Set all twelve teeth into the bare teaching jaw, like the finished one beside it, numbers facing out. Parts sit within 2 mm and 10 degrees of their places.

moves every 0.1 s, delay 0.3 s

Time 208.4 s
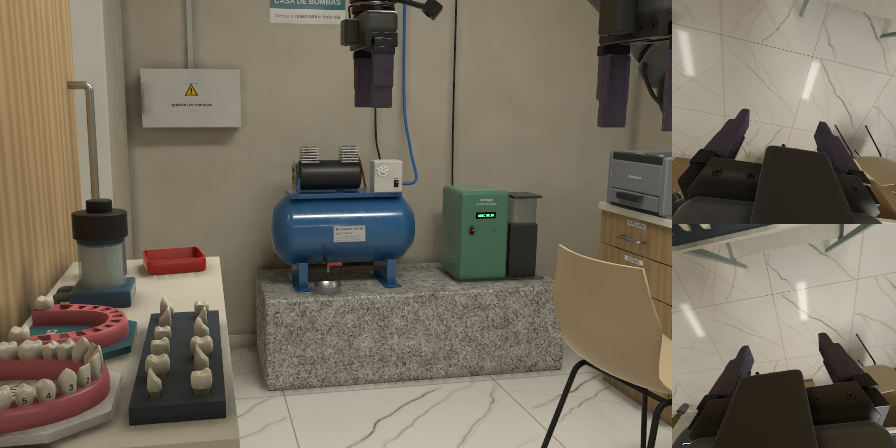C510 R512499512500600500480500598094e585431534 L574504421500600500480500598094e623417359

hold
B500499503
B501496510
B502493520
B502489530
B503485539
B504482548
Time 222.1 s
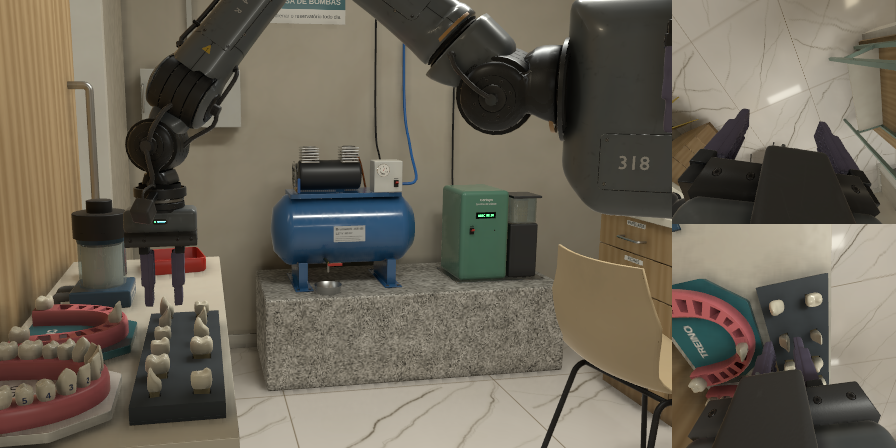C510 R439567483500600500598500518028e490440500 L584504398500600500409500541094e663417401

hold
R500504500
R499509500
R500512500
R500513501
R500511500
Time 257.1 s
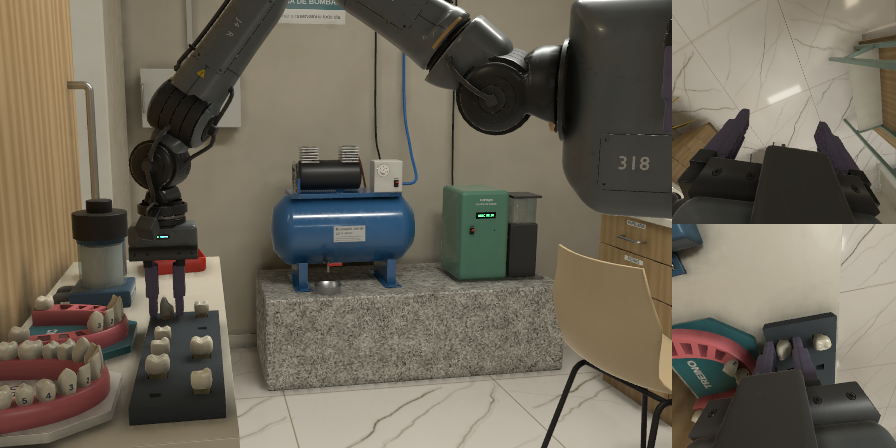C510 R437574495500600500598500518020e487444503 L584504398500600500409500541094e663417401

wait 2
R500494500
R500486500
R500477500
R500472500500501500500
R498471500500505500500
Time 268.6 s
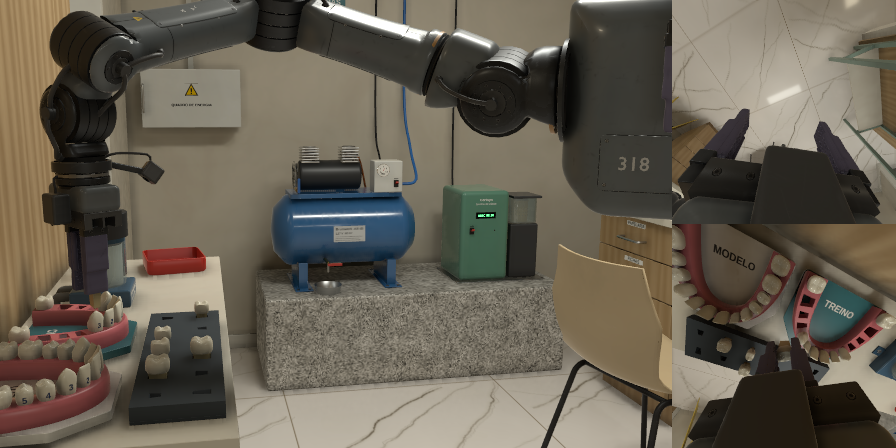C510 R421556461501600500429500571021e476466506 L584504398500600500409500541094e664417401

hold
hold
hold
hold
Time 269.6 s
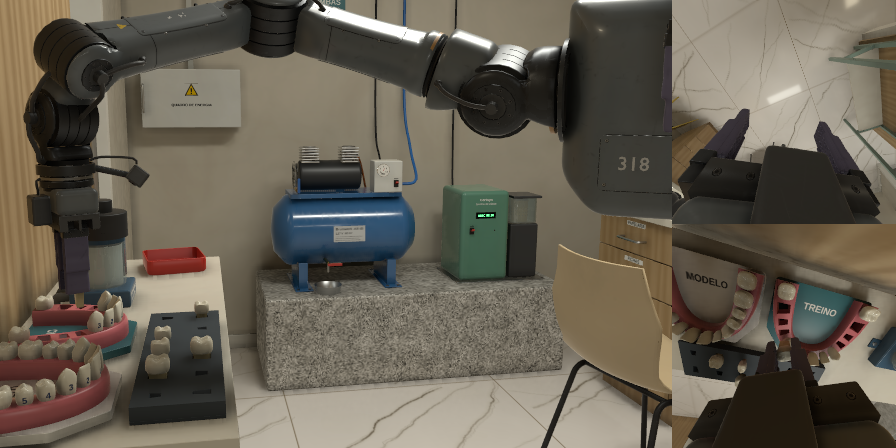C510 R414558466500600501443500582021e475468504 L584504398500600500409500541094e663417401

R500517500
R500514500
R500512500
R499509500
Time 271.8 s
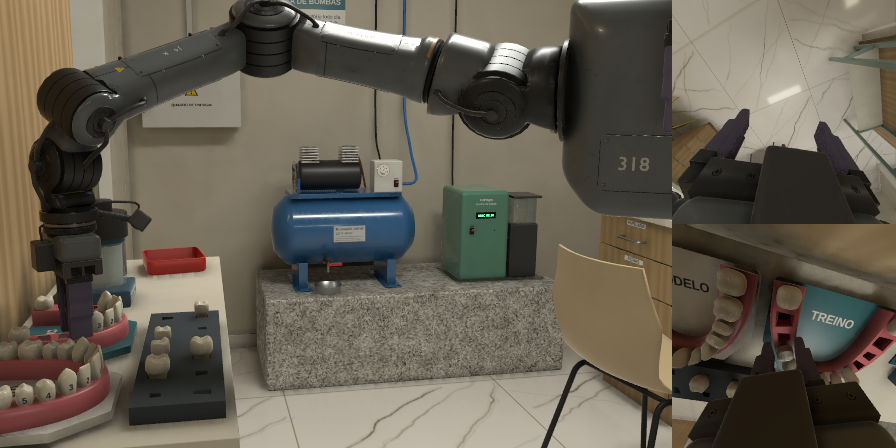C510 R414572466500600500443500582031e473475504 L584504398500600500409500541094e664417401

R500482500500499500503
R502488499500493500500
R504496499500485500500
R507500498500473500500
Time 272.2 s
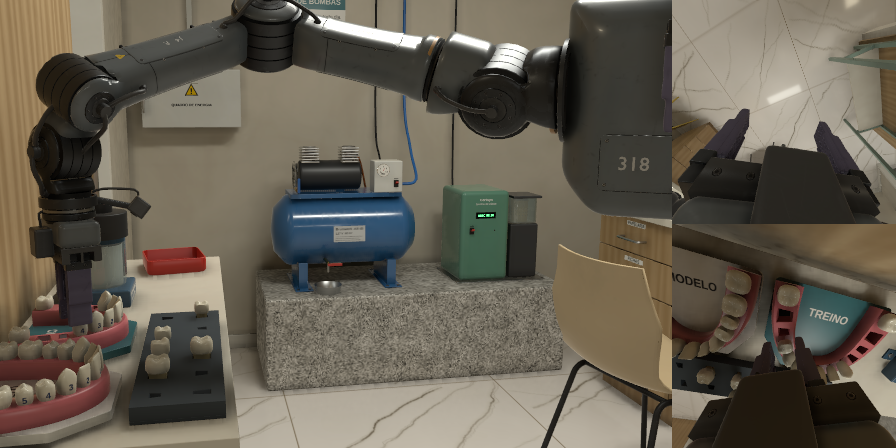C510 R414566466500600500443500582031e474472504 L584504398500600500409500541094e664417401

R510500496500461500500
R511499495500452500500e505484499
R512500496500447500500e506481497
R513500496500445500500
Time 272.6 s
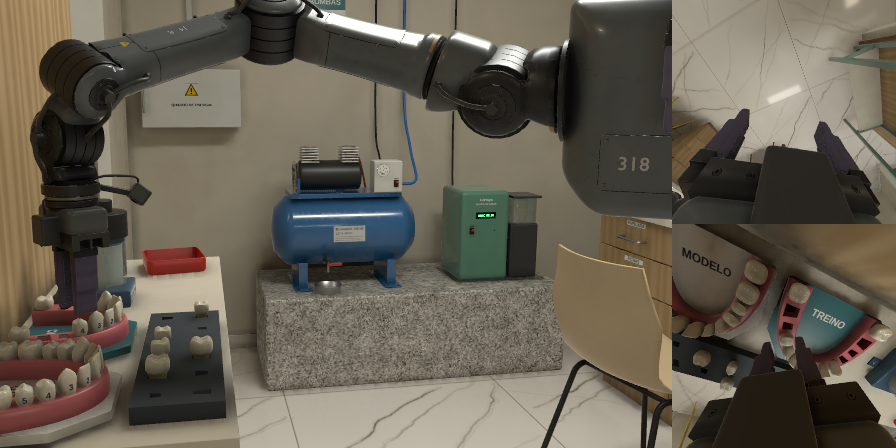C510 R416563465500600500425500566034e475470505 L584504398500600500409500541094e664417401

R514500495500445500500
R513500495500446500500
R513500495500446500500
R513500495500446500500
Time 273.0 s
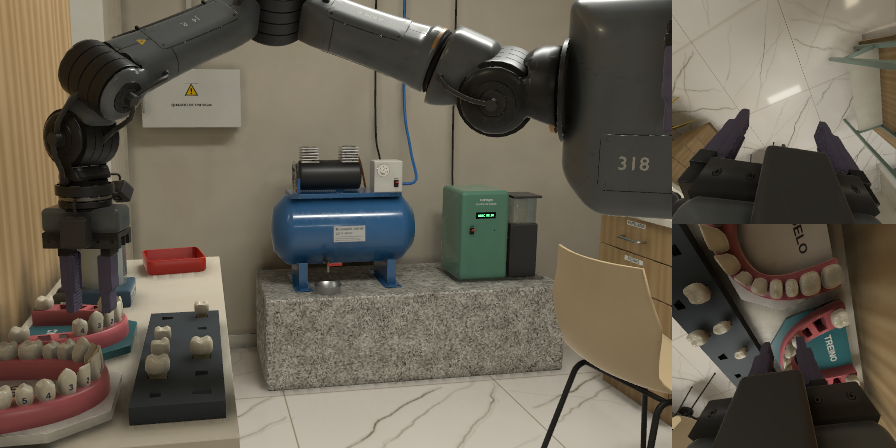C510 R421563464500600500400500504034e477462504 L584504398500600500409500541094e663417401

R513500495500446500500
R513500495500445500500e509480486
R513500495500445500500e509481485
R513501495500446500500e509484485
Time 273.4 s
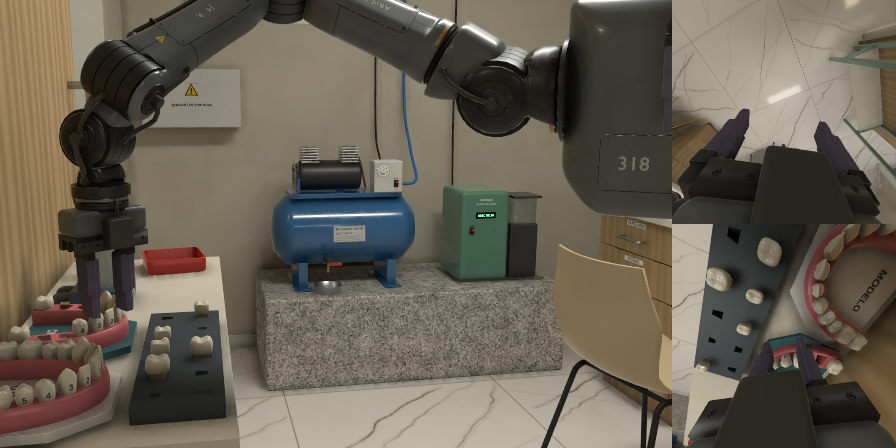C510 R427563461500600500430500428034e480455501 L584504398500600500409500541094e663417401

R513502496500446500500e509485484
R513502496500445500500
R513502495500445499500e505492491
R513503495500446499500e501498501
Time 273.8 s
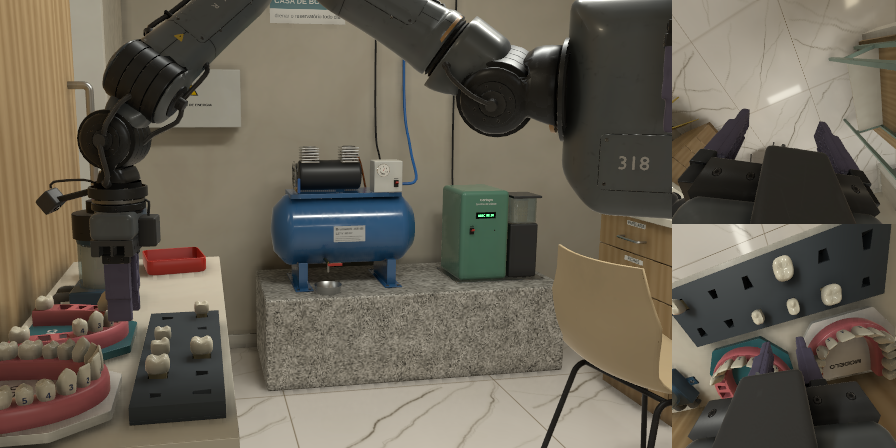C510 R433563459500600500517500401034e484447495 L584504398500600500409500541094e663417401

R513504495499446500500e500500504
R512505495499449500500e501499501
R511504496500455500500e500501502
R507503497500468500500e500501502
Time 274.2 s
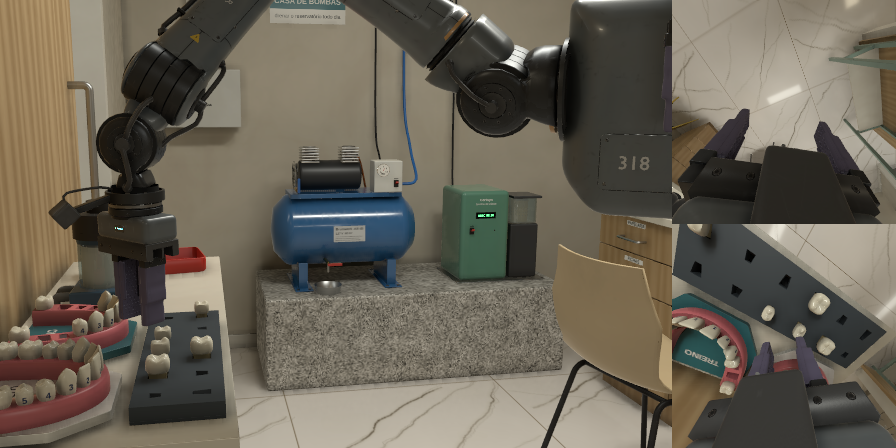C510 R439565457500600501585500447034e486443491 L584504398500600500409500541094e663417401

R504502499500480500500e500499498
R502501500500491500500e501499497
hold
R500500500500500500500
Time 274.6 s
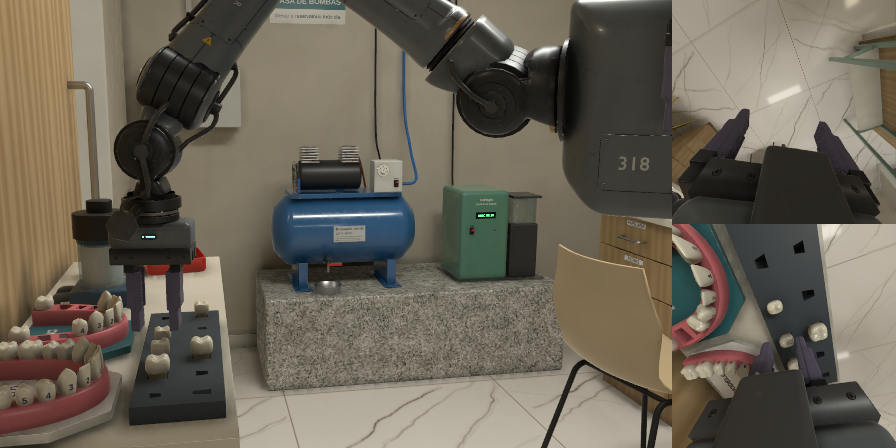C510 R444566455500600500599500510034e487443492 L584504398500600500409500541094e663417401

hold
hold
hold
hold
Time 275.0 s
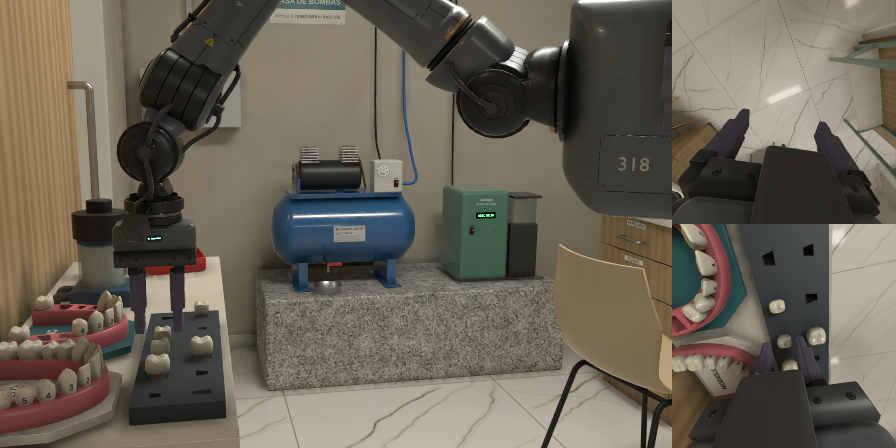C510 R444567455500600500598500518034e487443491 L584504398500600500409500541094e664417401

R500504501
R500509501
R500512501
R499512500
R500511500
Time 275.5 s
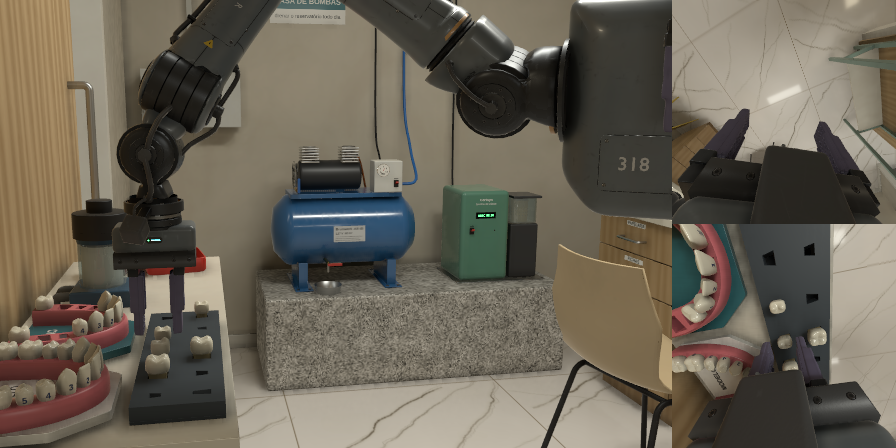C510 R444568455500600500598500518034e487443491 L584504398500600500409500541094e664417401

R500508500
R500505500
R500503500
hold
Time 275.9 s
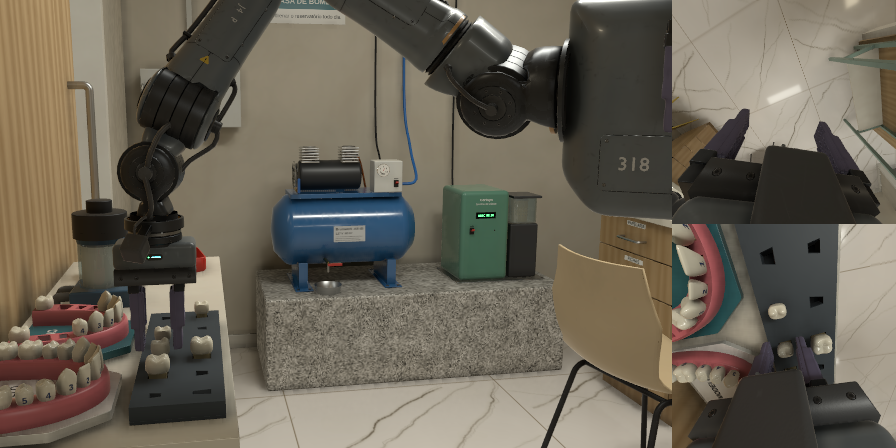C510 R444573455500600500598500518034e484446490 L584504398500600500409500541094e664417401

hold
R500500499500500500477
hold
R500500500
hold
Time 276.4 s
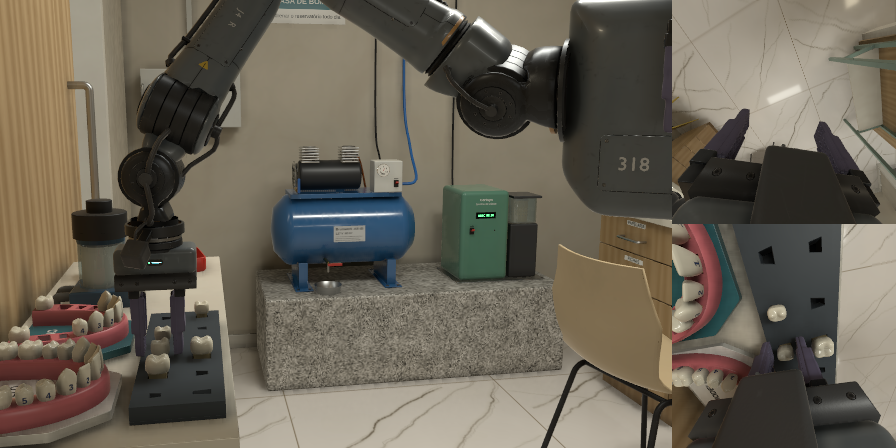C510 R444574455500600500598500518034e484447490 L584504398500600500409500541094e664417401

hold
hold
hold
hold
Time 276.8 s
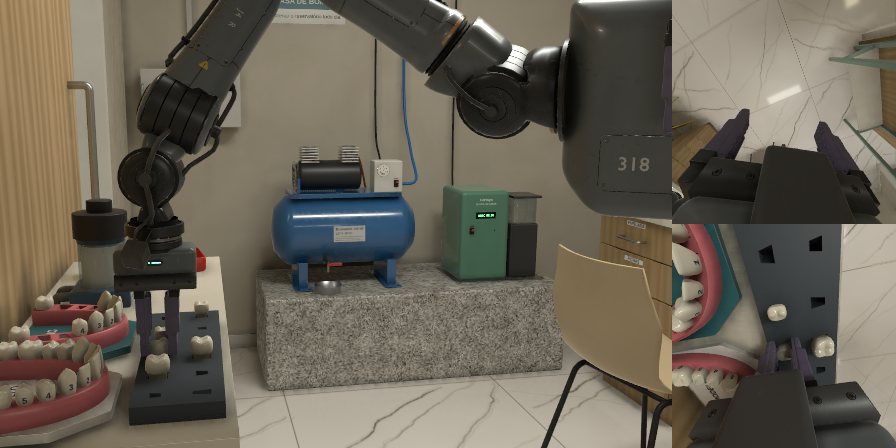C510 R444574455500600500598500518021e484447490 L584504398500600500409500541094e664417401

R500493500
R500485500
R500477500
R500473501500501499500e509487510
R498472502500507499500e507491517
R496474504500515500500e506494517
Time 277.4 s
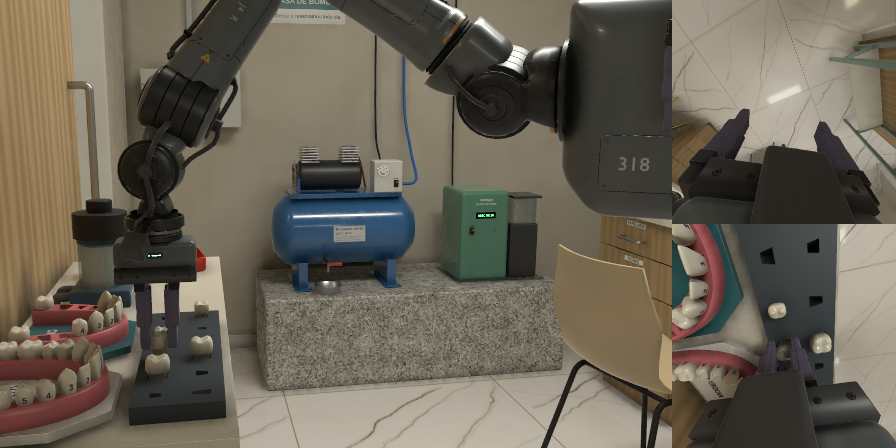C510 R444571455500600500598500518021e485445490 L584504398500600500409500541094e664417401

R493480507501527500500e504498516
R490487511501539500500e500504516
R488494513500548500500e496509518
R488498515500553500500
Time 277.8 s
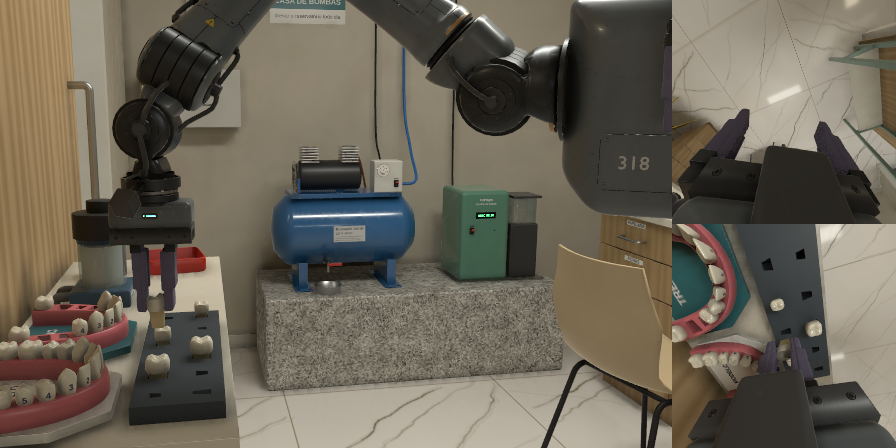C510 R443559456500600500600500507021e489441497 L584504398500600500409500541094e663417401

R487500515500555500500
R487500514500555500500
R487500514501555500500
R487500515501554500500
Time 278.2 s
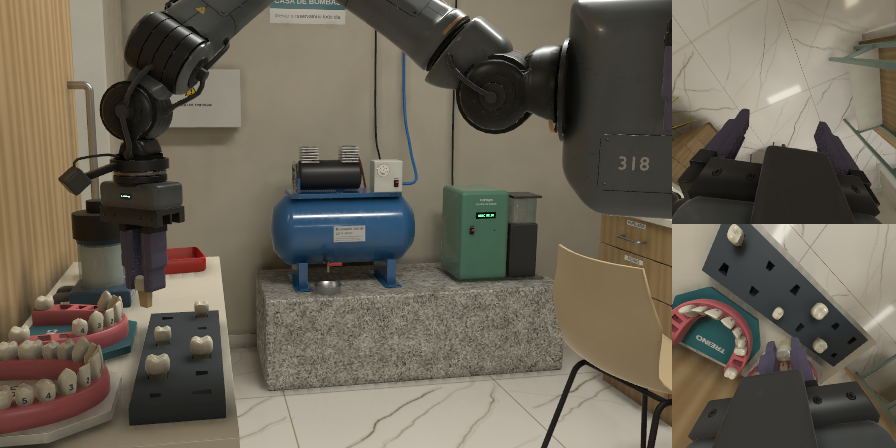C510 R439555461500600500586500450021e488444505 L584504398500600500409500541094e664417401

R487500515500555500500
R487500515500555500500
R487501515501555500500
R487500515501555500500
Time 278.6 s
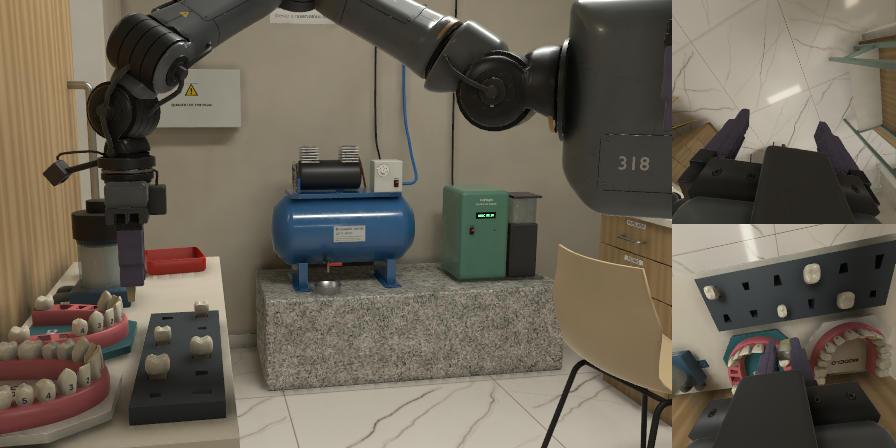C510 R433555467500600500520500402021e485451512 L584504398500600500409500541094e664417401

R487500515500555500500e498509506
R487500515500554500500
R487500514501554501500
R487501514501555500500
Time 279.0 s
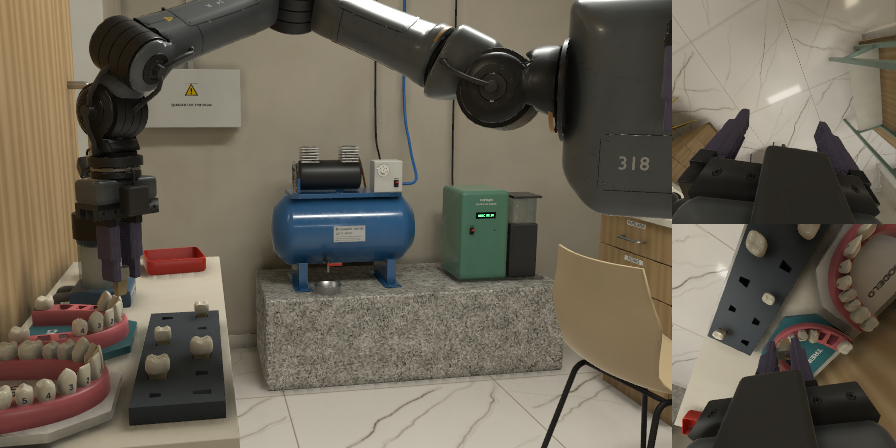C510 R427555475500600500432500427021e483459517 L584504398500600500409500541094e664417401

R487501515500555500500e498506501
R487500515500555500500e499502499
R487500515500555500500e499501498
R487501514500555500500e498502497
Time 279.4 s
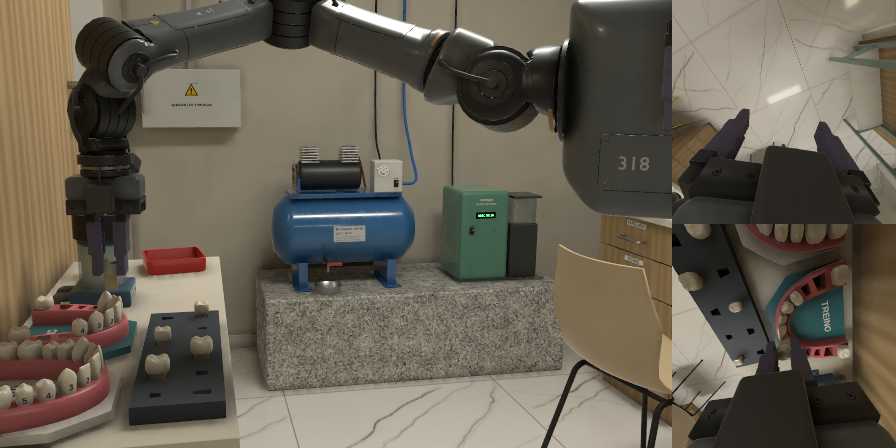C510 R421555481500600500400500502021e481465520 L584504398500600500409500541094e664417401

R487501515500554500500e497503496
R487501515500554501500e497503496
R488502514501551500500e497506496
R489501512500545500500e497504495
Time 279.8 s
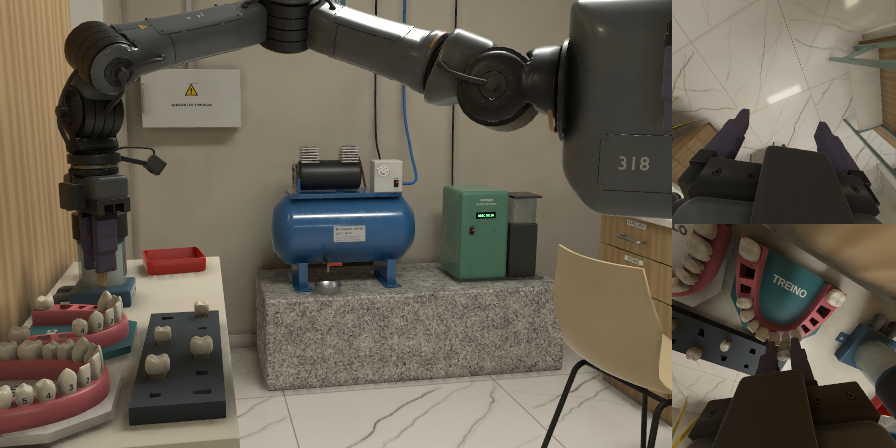C510 R415556488500600500435500576021e480465519 L584504398500600500409500541094e663417401

R492501508500532500500e498502496
R495500505500520501500
R498500502500510500500
hold
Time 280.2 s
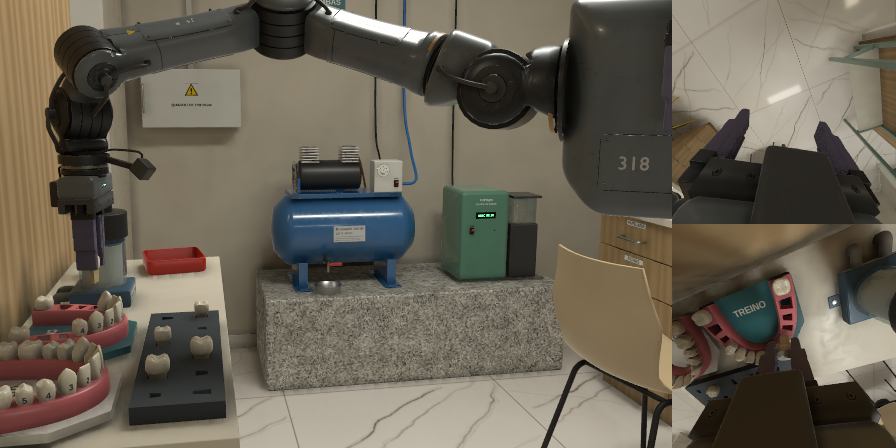C510 R410556494500600500506500600021e479467517 L584504398500600500409500541094e663417401

hold
hold
hold
hold
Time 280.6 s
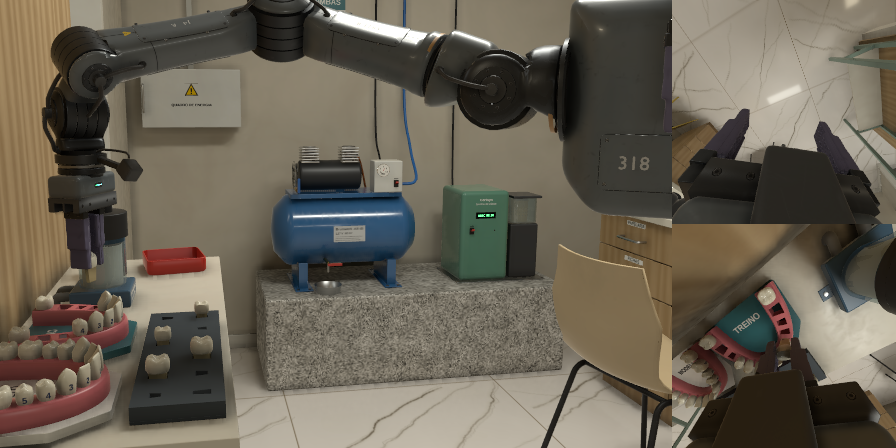C510 R409556496500600500525500597021e478468516 L584504398500600500409500541094e663417401

hold
R501506501
R501513501
R501518500
R500519500
R500519500
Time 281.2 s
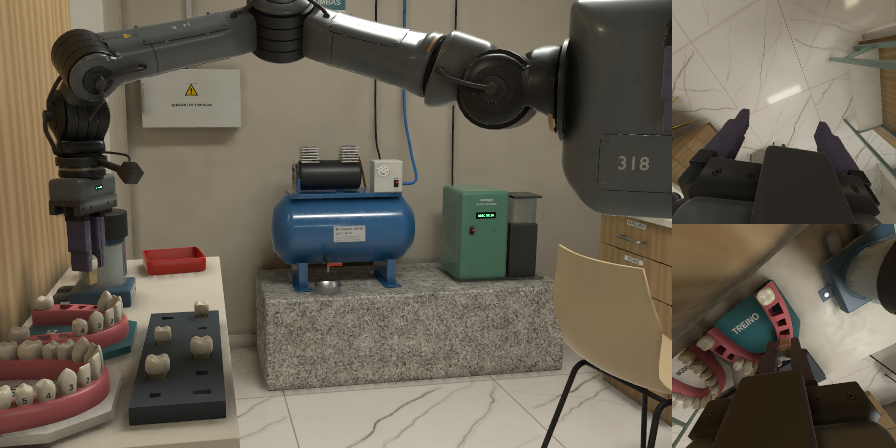C510 R409558496500600500525500597021e478469516 L584504398500600500409500541094e663417401

R500518500
R499515500
R500512500
R500509500
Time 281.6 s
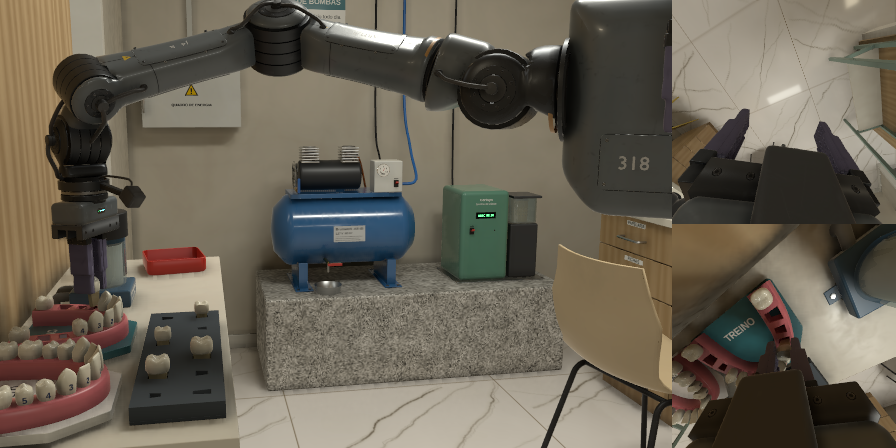C510 R409566496500600500524500597021e477474517 L584504398500600500409500541094e663417401

R500507500
hold
hold
R500500500
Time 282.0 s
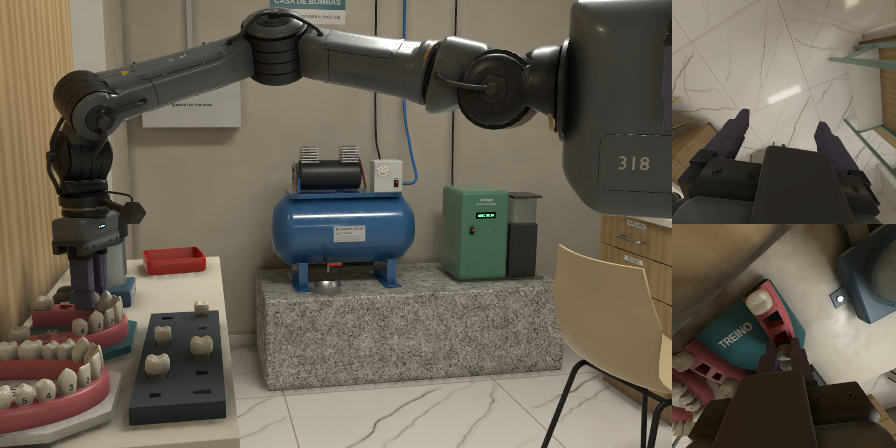C510 R409571496500600500524500597021e476477517 L584504398500600500409500541094e663417401

hold
hold
hold
R500500500500500500510
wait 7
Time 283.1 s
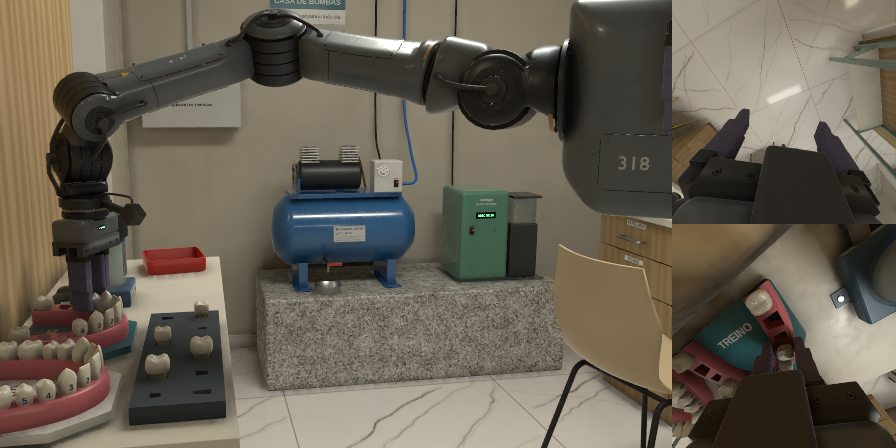C510 R409572495500600500525500597031e476477517 L584504398500600500409500541094e663417401

R500493501
R500486501
R499482500
R501483500500499500503
R505489500500494500500
R510496501500487500500
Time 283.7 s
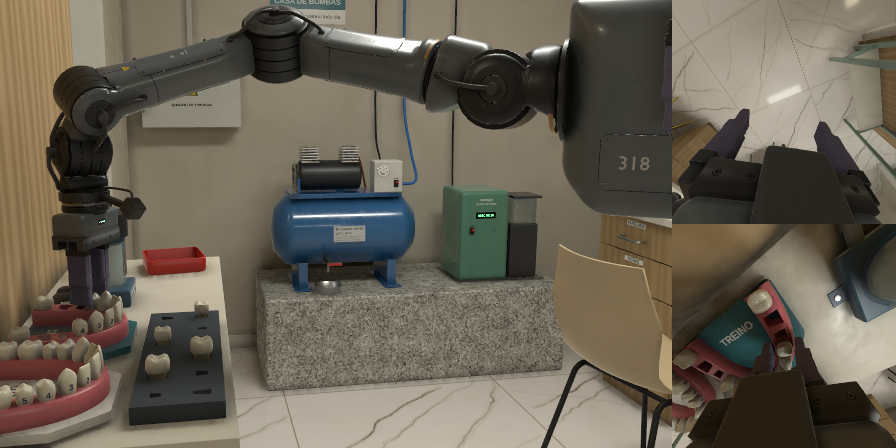C510 R409568496500600500525500597031e477476517 L584504398500600500409500541094e663417401

R517499501500475500500
R525500501500464500500
R530500501500456500500e517471512
R533500501500451500500e518469509
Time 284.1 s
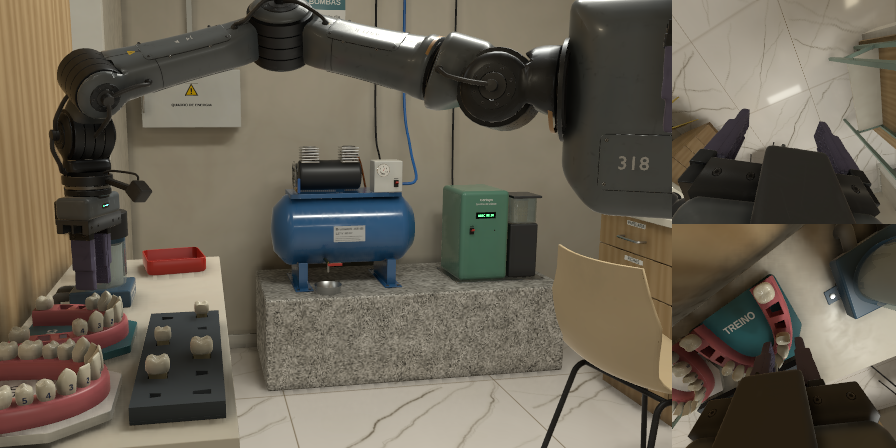C510 R411564496500600500515500599034e479471519 L584504398500600500409500541094e663417401

R535500501500450500500e518471508
R535500501500450499500e517474505
R534502501500451499500e516476502
R534503502500451500500
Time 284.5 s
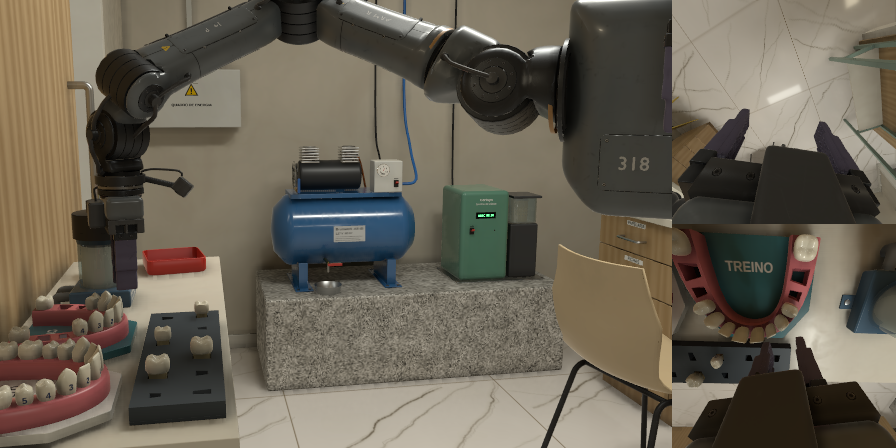C510 R422564496499600500461500592034e486459524 L584504398500600500409500541094e663417401

R532504501500454500500
R528505501500459499500
R520505501500470499500
R512503501500482500500
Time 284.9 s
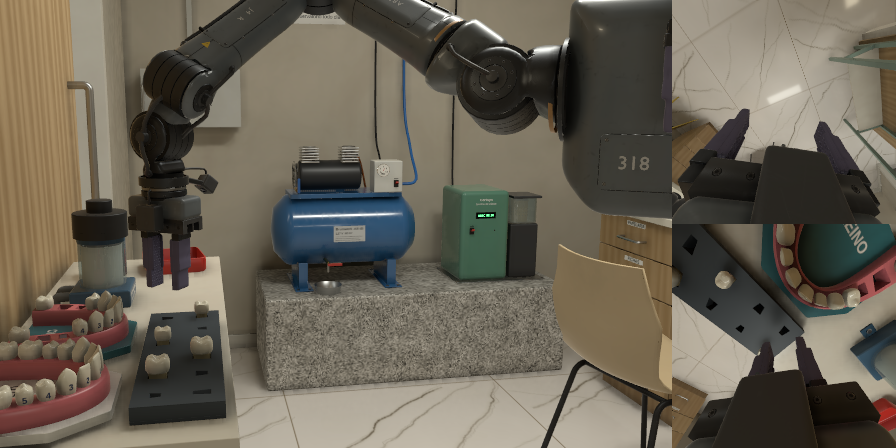C510 R439564497499600500405499530034e493448526 L584504398500600500409500541094e663417401

R505501500500492500500
hold
hold
R500500500500500500500
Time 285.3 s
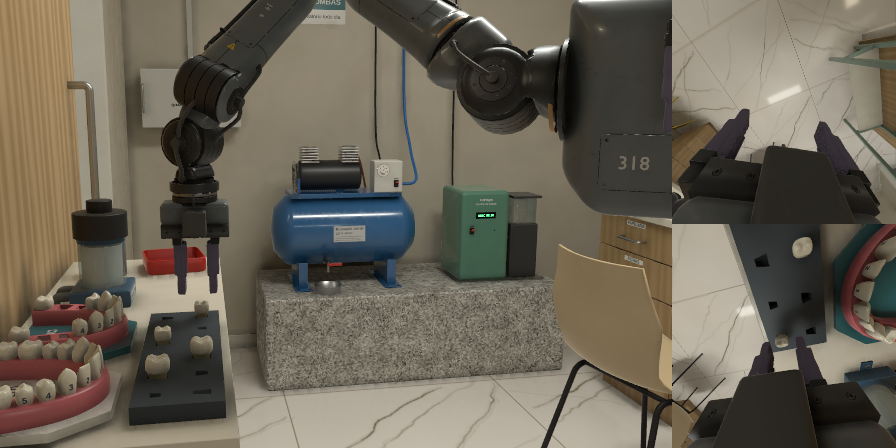C510 R448566497500600500401500484034e496444525 L584504398500600500409500541094e663417401

hold
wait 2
R501504500
R502509500
R502513500
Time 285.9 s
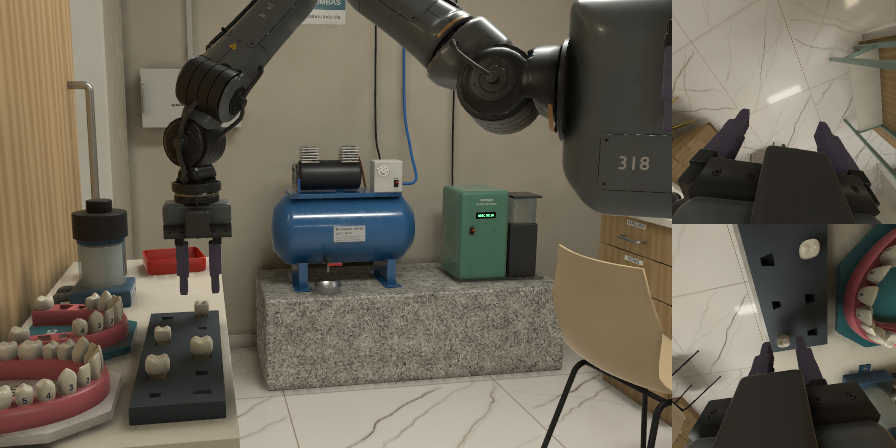C510 R449566497500600500402500482034e496444525 L584504398500600500409500541094e663417401

R501513501
R500511500
R500509500
R499506500
